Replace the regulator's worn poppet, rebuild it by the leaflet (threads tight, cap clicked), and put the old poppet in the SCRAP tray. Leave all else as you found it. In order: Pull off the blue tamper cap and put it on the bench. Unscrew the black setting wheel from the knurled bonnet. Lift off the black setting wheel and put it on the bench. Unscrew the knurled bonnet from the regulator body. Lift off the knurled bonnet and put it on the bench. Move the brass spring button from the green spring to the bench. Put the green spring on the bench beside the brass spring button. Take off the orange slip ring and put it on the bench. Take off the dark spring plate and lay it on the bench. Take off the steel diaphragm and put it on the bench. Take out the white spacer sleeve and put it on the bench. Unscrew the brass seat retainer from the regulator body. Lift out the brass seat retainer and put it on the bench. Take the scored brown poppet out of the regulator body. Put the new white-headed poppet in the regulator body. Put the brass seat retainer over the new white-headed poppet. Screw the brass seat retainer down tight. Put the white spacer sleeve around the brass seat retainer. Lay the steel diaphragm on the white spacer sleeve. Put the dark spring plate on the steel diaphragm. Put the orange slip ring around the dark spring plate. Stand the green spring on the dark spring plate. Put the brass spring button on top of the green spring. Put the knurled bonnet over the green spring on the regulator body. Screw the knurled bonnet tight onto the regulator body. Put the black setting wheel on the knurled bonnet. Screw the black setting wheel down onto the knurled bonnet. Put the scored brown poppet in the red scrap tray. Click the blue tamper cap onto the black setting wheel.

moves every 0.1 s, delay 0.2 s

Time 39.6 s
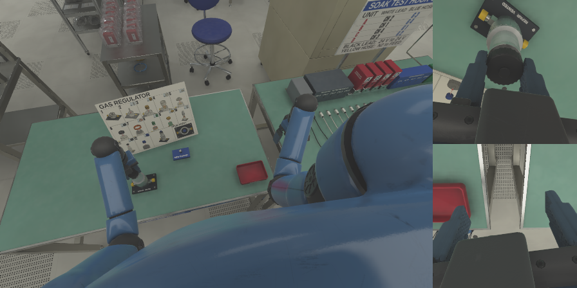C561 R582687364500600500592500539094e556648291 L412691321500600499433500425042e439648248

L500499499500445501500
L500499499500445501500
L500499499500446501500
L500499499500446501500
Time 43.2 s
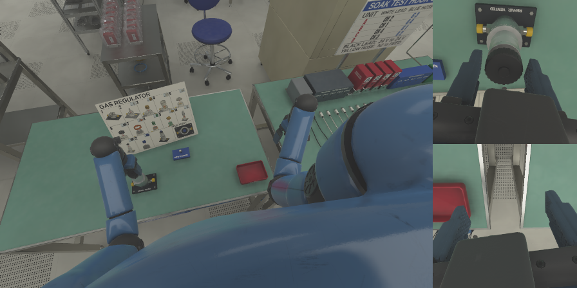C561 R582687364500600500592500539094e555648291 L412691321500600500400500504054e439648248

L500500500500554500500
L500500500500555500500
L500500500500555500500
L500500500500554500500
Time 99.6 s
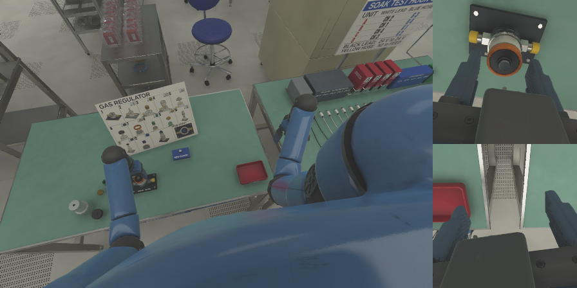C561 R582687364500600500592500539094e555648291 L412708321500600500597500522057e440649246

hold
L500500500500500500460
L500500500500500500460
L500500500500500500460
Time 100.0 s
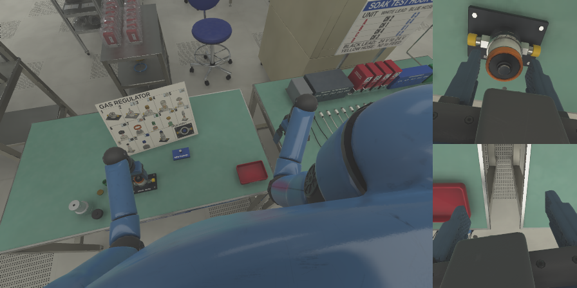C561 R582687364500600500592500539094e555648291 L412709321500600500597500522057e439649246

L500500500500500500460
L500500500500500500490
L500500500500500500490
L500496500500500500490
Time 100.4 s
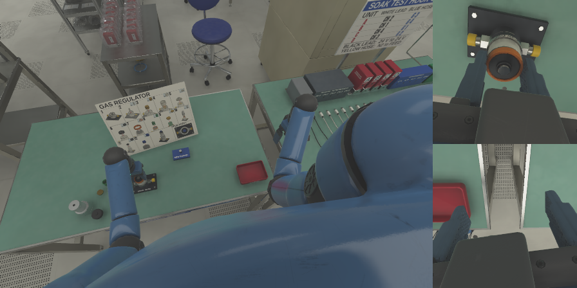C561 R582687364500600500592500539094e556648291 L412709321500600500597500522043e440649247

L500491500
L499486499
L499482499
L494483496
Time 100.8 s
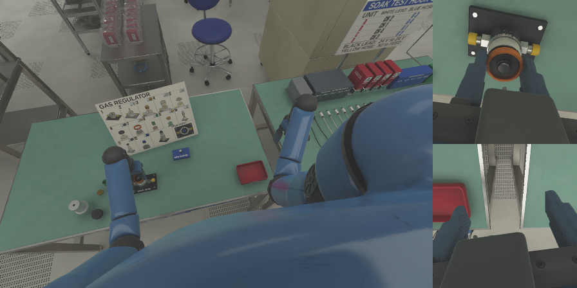C561 R582687364500600500592500539094e556648291 L412706321500600500597500522043e440649246

L485490491
L477498486
L471504482
L467513480
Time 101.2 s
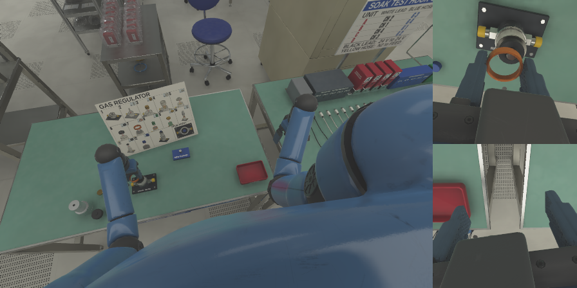C561 R582687364500600500592500539094e555648291 L407701319500600500597500522043e438649245

L466522480
L467528480
L467531480
L467530480
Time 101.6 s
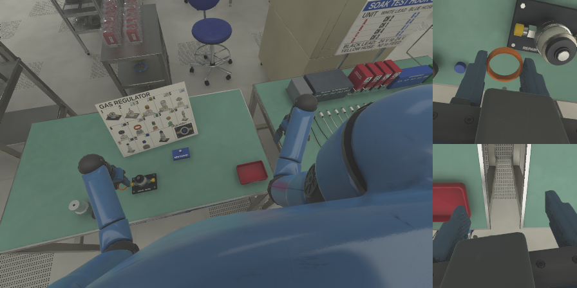C561 R582687364500600500592500539094e556648291 L393708310501600500597499522043e436649243

L467528481
L472522484
L481514488
L489507493
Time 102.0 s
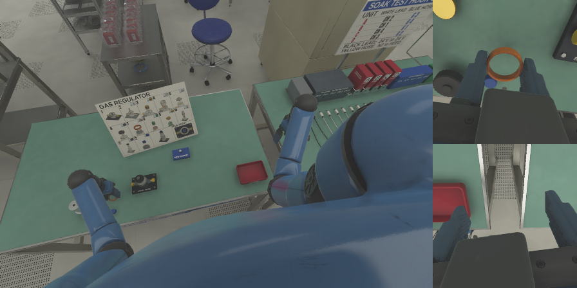C561 R582687364500600500592500539094e556648291 L379721301501600500597499522043e430648243

hold
hold
hold
L500500500
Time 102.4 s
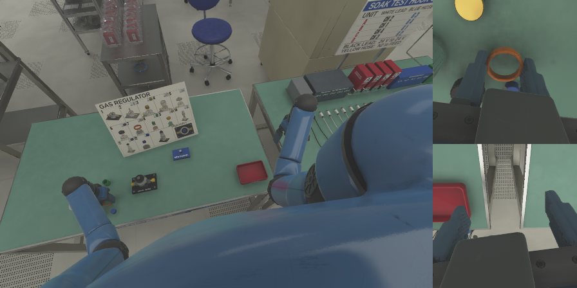C561 R582687364500600500592500539094e556648291 L375724299500600500597500522043e429648243

L499503500
L500507500
L500509500
L500507500
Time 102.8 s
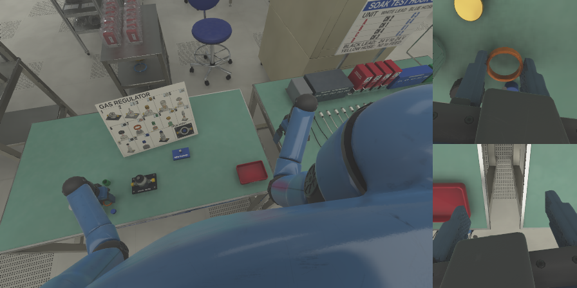C561 R582687364500600500592500539094e556648291 L375725299500600500597500522043e429648244

L500504500500501501511
hold
L500500499500500500500
L500500499
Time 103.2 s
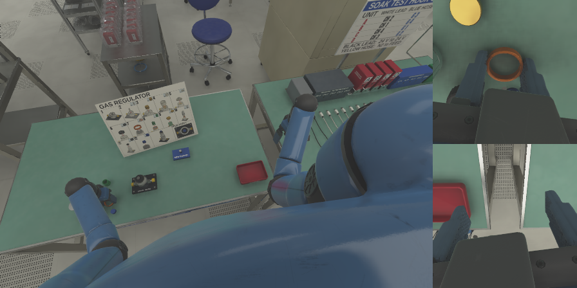C561 R582687364500600500592500539094e556648291 L375728299500600500598501522043e429648244

L500497500
L500491500
L502484501500500500495
L505479502
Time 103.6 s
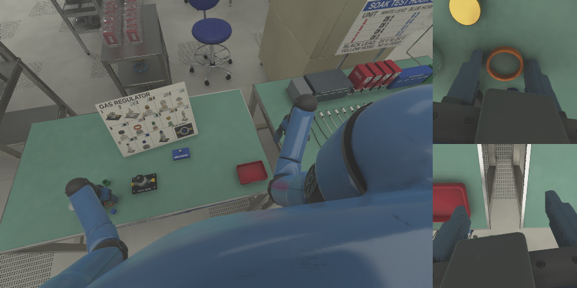C561 R582687364500600500592500539094e556648291 L375726299500600500598500522054e429648244

L512476507
L522476513
L530476518
L534476520
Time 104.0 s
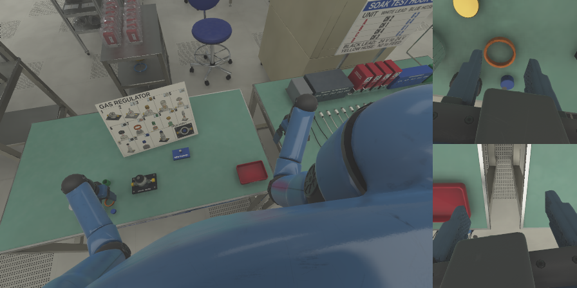C561 R582687364500600500592500539094e556648291 L379717301499600500598501522049e433649242

L535476521
L535477521
L535482521
L534489521
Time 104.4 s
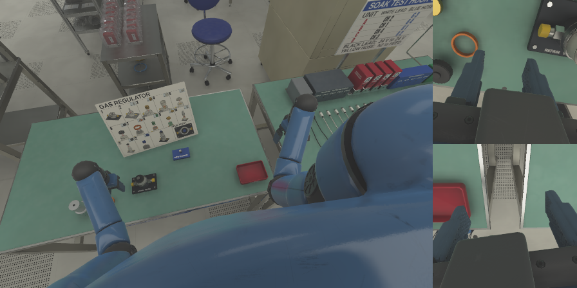C561 R582687364500600500592500539094e555648291 L394707310499600500598501522049e437649243

L532495519
L528499516
L519505512
L509512506
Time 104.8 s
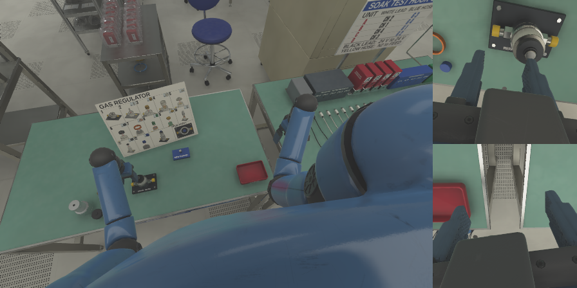C561 R582687364500600500592500539094e555648291 L408703319499600499598501522049e439649246

L503515502
L501513500
L500508500
L500504499
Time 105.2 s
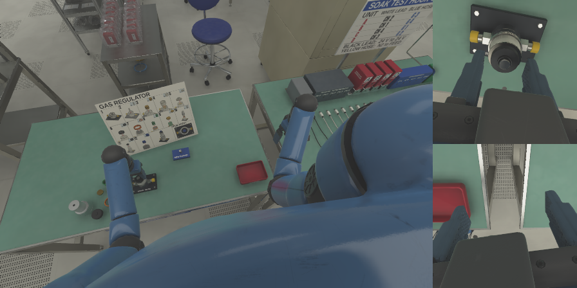C561 R582687364500600500592500539094e555648291 L412708321500600499598501522049e440649247

hold
hold
hold
L500499500501500500460
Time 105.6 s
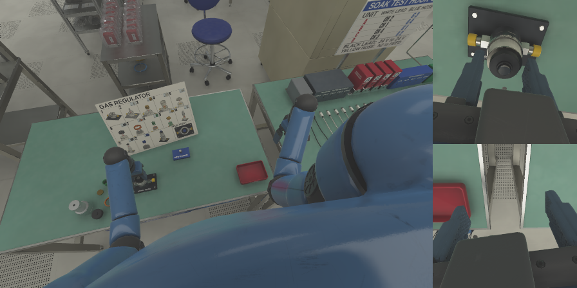C561 R582687364500600500592500539094e555648291 L412709321500600500598500522049e440649246

L500499500501500500460
L500500500500500500460
hold
L500500500500500500460
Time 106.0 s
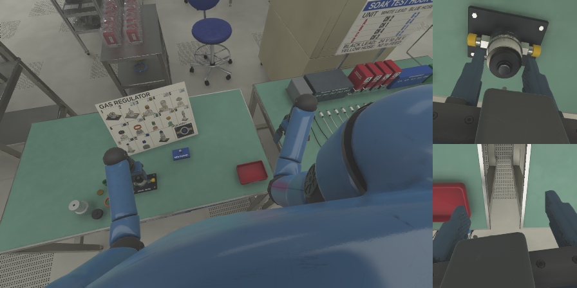C561 R582687364500600500592500539094e556648291 L412709321500600500598500522043e440649246

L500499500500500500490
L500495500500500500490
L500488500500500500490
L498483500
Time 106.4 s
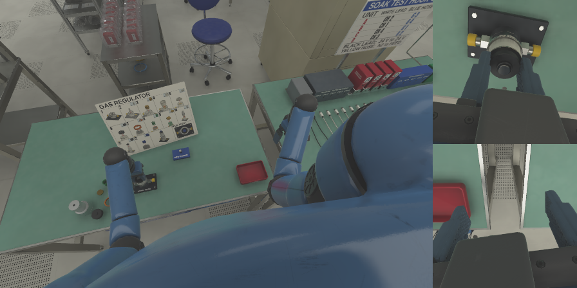C561 R582687364500600500592500539094e555648291 L412709321500600500598500522035e440649246

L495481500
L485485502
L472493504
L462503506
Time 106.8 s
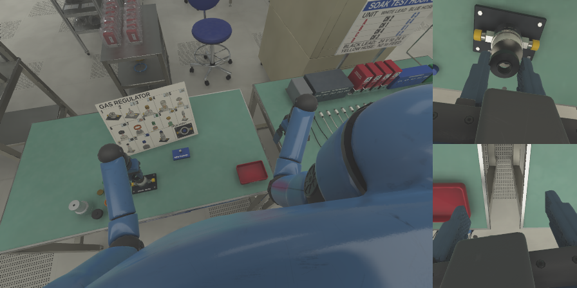C561 R582687364500600500592500539094e555648291 L409701322500600500598500522036e438648248

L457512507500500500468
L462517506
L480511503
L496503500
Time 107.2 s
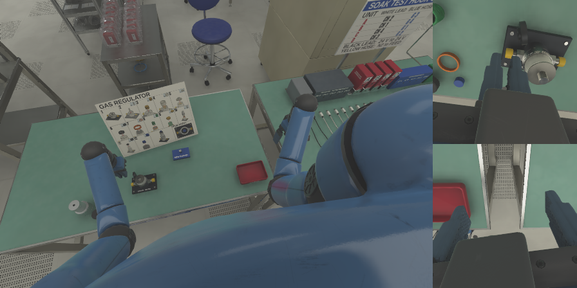C561 R582687364500600500592500539094e556648291 L392706324501600500598499522000e431645255

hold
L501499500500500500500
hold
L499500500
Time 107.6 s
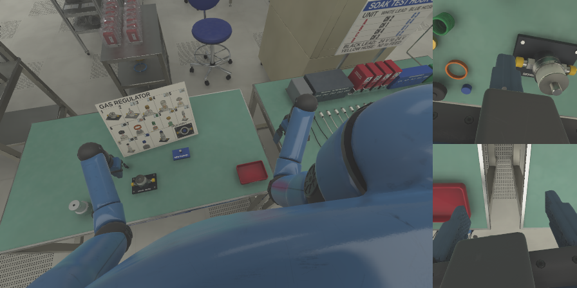C561 R581687364500600500592500539094e555648291 L391706325500600500598500522000e430645255

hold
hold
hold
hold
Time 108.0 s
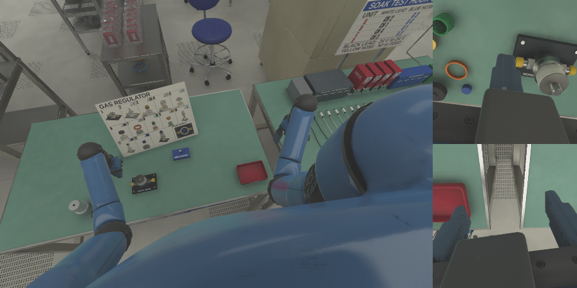C561 R582687364500600500592500539094e556648291 L391707325501600500598500522000e430645255

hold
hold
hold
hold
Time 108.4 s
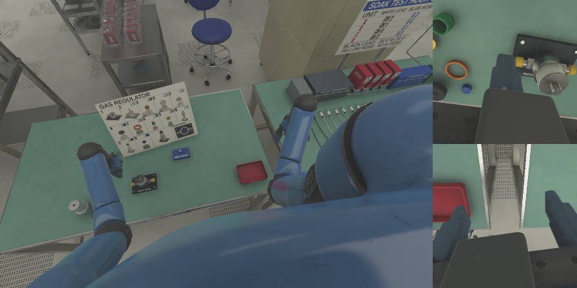C561 R582687364500600500592500539094e555648291 L390706325500600500598500522000e430645255

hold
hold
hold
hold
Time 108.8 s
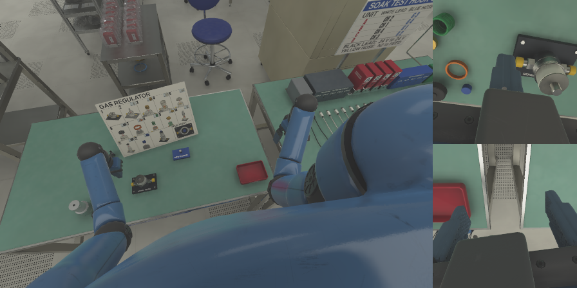C561 R582687364500600500592500539094e555648291 L391706325500600500598500522000e430645255

B501503497
B504513488
B509526475
B513539464
B516549456
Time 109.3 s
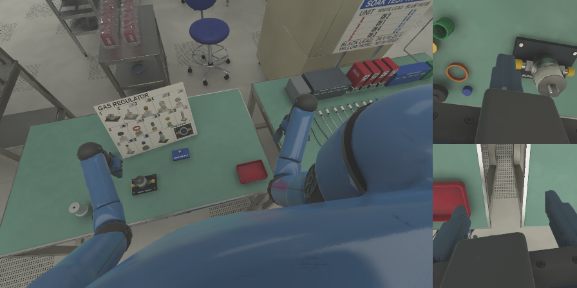C561 R580688364499600500592501539094e553648291 L389706325500600500598500522000e427645255

B518554451
B519553450
B517547454
B513538463
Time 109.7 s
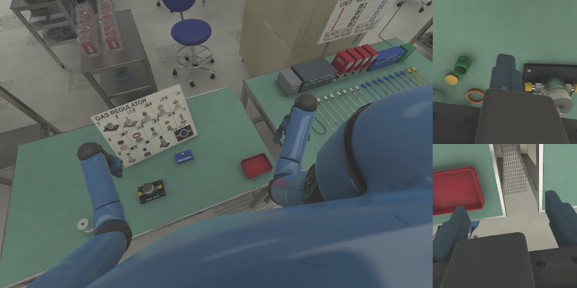C560 R582687365500600500592500539094e557648292 L391707325501600500598499522000e431645256

B509526474
B504512487
hold
hold
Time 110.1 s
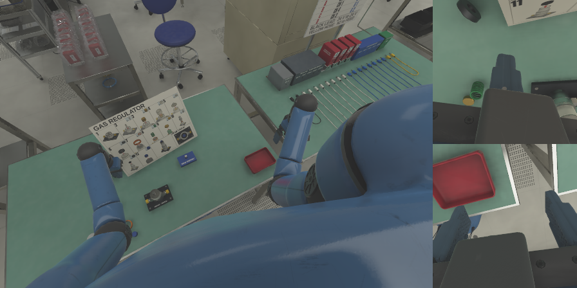C561 R582687364500600500592500539094e557648291 L391707324501600500598499522000e431645255

hold
hold
hold
hold
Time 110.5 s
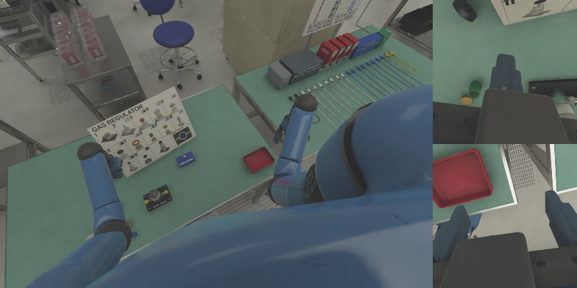C561 R581687364500600500592500539094e555648291 L390706325500600500598500522000e429645256

hold
hold
hold
L496499501506504502500
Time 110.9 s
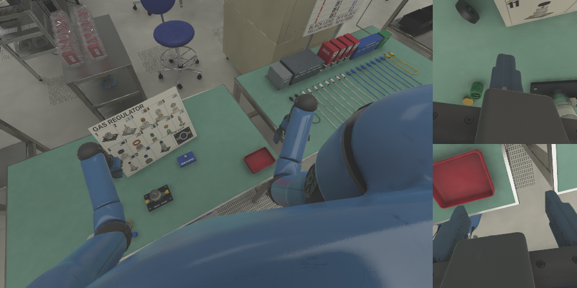C561 R582687364500600500592500539094e556648291 L391707325501600500598500522000e430645255

L490499503511509503540
L486500504513510502540
L484500504513510501540
L483500504513510501540
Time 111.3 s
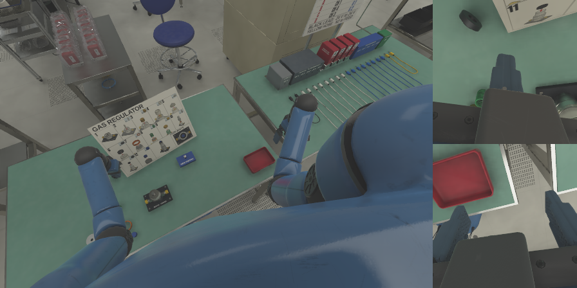C561 R582687364500600500592500539094e556648291 L386706326499599516600500510006e431646251

L482499505513510501536
L481499504513511500500
L481499504513511499500
L484503504513510499500
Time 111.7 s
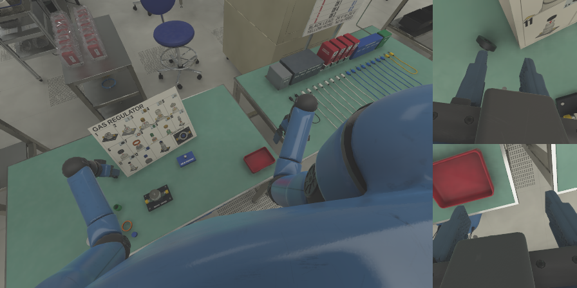C561 R582687364500600500592500539094e555648291 L379706328502595533600500495049e429647247

L488509503513510498500
L493512503513510498500
L497512503513510498500
L501511502513510497500
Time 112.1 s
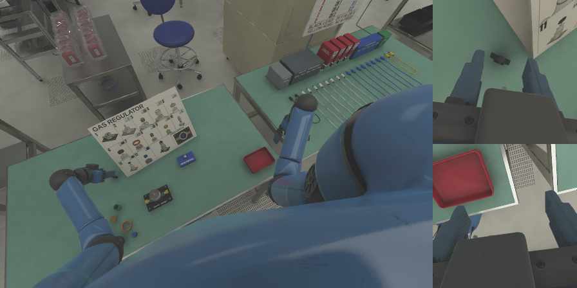C561 R582687364500600500592500539094e556648291 L374709330511586550598500479049e425646246

L502509502512510496500
L502507502512510496500
L502504501512509496500
L501502500507506497500
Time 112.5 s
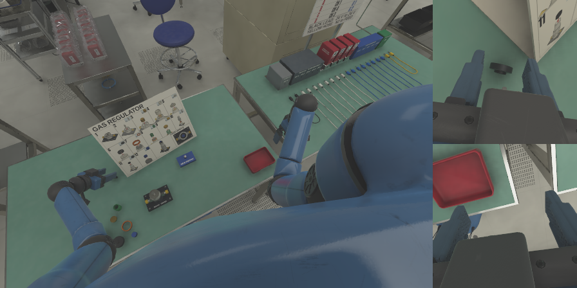C561 R582687364500600500592500539094e555648291 L374714331524574563593500464049e419644247

hold
hold
hold
L501507499
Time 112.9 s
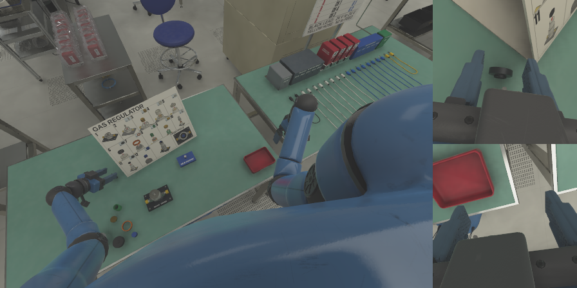C561 R582687364500600500592500539094e556648291 L374714331529569566591500460049e417643248

L500515499500499501500
L499518500
L500519500
L500516500
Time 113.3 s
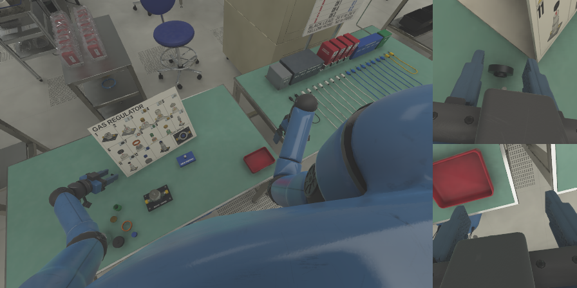C561 R582687364500600500592500539094e555648291 L374721331528570566592501460049e415642249

L500511500
L500505500
hold
hold
